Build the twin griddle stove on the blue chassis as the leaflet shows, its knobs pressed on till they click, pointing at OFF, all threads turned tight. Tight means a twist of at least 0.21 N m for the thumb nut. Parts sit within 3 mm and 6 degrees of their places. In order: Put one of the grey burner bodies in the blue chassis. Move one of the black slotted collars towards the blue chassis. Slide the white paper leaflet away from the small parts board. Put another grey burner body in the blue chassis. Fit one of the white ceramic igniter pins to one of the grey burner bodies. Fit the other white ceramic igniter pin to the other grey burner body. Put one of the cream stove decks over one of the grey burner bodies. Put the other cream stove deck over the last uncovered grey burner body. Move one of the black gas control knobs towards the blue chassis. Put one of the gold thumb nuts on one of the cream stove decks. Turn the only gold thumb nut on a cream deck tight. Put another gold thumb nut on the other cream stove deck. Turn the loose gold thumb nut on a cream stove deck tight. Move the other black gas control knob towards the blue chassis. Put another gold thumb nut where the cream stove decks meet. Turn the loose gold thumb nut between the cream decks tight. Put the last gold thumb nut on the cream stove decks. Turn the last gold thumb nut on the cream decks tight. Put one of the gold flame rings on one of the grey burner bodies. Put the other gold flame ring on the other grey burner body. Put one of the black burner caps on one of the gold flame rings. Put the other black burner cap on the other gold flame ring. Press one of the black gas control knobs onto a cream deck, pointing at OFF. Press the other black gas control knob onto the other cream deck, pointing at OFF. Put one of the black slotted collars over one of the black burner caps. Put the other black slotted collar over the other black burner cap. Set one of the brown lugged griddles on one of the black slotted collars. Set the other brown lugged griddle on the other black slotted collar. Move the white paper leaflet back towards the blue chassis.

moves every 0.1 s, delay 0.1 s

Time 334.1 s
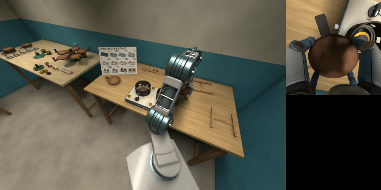C548 R574633392501600500439500579140t500421658i580500659m500579659r421500659e537552334 E481548

R437499492500487500500
R447503493499491500500
R464510496499494501500
R480515498
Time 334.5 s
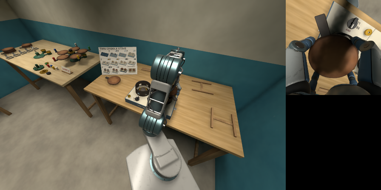C548 R548635389500600500425500566140t500421658i580500659m500579659r421500659e520548326 E481548

R492510499500499500500
hold
R500498500
hold
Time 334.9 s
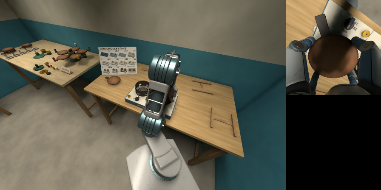C548 R546638388501600500425500566140t500421658i580500659m500579659r421500659e519549326 E481548

hold
R500498499500500501500
R499499499500499501500
R500500499
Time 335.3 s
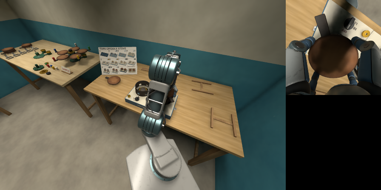C548 R546639388500600500424500565140t500421658i580500659m500579659r421500659e519549326 E481548

R500502499
R500503499
R500504499
R500504500
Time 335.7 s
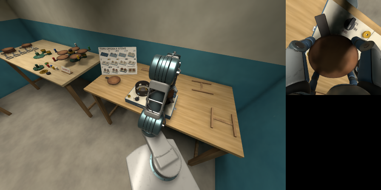C548 R546641388500600500424500565140t500421658i580500659m500579659r421500659e520549327 E481548

R500503500
R500502500
hold
hold
R500502500t500520502i468499502m501469502r531499502
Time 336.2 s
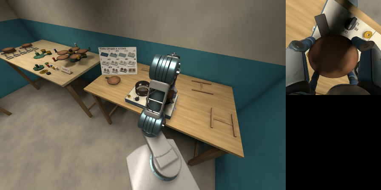C548 R546642388500600500424500565140t500420658i580500659m500579659r421500659e520549327 E481548

R500502500500500501500t500507501i489500502m500490502r510500502
R500501499t500499500i501500500m500501500r499500500
R500498499t500497500i503500500m500503500r497500500
R501488498t500495500i505500500m500504500r496500500
R505477495500502500500t500489501i511500500m500511500r489500500
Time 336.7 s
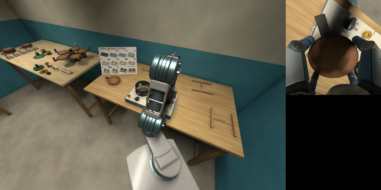C548 R546640388499600500424500565147t500417658i583500659m500583659r417500659e520549326 E481548

R519476482500506500500t500490500i510500499m500510499r490500499
R533481468500512500500
R544487458500521500500
R548491454499529500500
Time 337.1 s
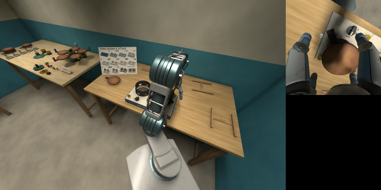C548 R556632379499600500433499574160t500407658i593500658m500592658r408500658e520547321 E481548

R548494453499534501500m500501500
R549495453499535500500
R548496453499531500500
R544496456499524500500
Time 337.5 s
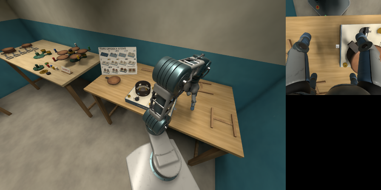C548 R579630357499600501479499598160t500407658i593500658m500593658r407500658e525545314 E481548

R538496463499516500500
R530497471499510499500
R517499484500505499500
R506499495
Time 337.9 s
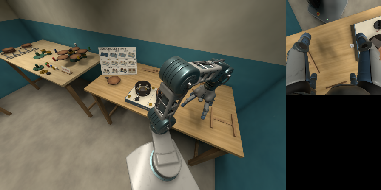C548 R591628345499600501497499600160t500407658i593500658m500593658r407500658e529545313 E481548

hold
hold
hold
B502500503
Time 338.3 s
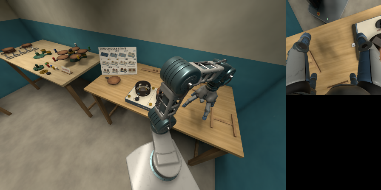C548 R592628345499600501497499600160t500407658i593500658m500593658r407500658e529545313 E481548

B510500511
B521500525
R498500502 B531501540
B540502553
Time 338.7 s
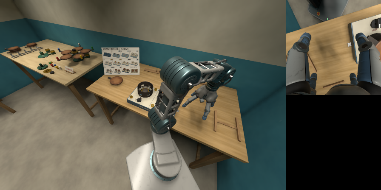C548 R591628345499600501497499600160t500407658i593500658m500593658r407500658e529545313 E481548

B548503562
R499500501 B555504568
R499500502 B560505573
B563505575
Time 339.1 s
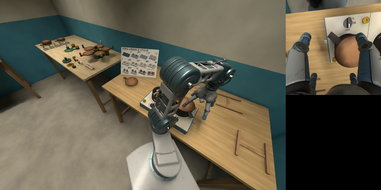C548 R591628345499600501497499600160t500407658i593500658m500593658r407500658e529545313 E481548

B563505576
B563505575
R499499499500499500500 B560505571
B556504564
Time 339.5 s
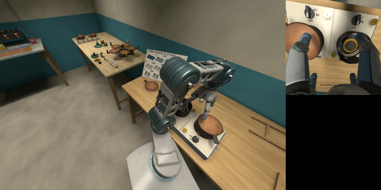C548 R591628345499600500496500600160t500407658i593500658m500593658r407500658e529545313 E481548

R500500499500500500500 B550504556
B542503548
R501500499 B532502537
B522502523
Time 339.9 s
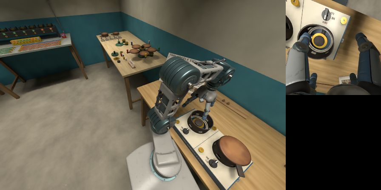C548 R591628345499600500496500600160t500407658i593500658m500593658r407500658e531545311 E481548

B512501512
R501501498 B507501504
R501501498 B510501503
B521501506
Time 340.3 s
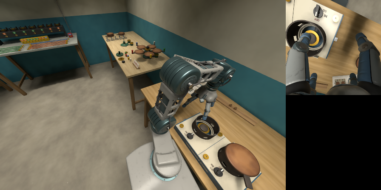C548 R591628345499600500496500600160t500407658i593500658m500593658r407500658e529545313 E481548

B533501508
B544501508
B552501509
R500500501 B558501511
